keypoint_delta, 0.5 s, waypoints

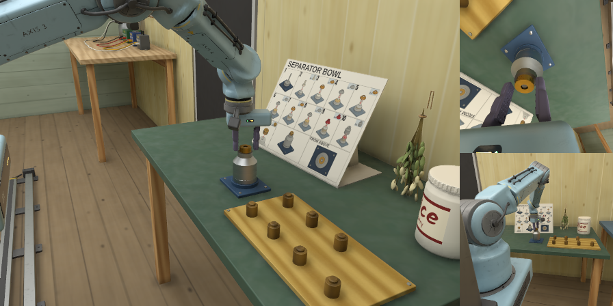R 21 346 893, 0 100 0, -99 0 -10, 38. Base. Camera 449, 0 38 93, 100 0 0

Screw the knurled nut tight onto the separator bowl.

R508500490478501533523500464 B500500500
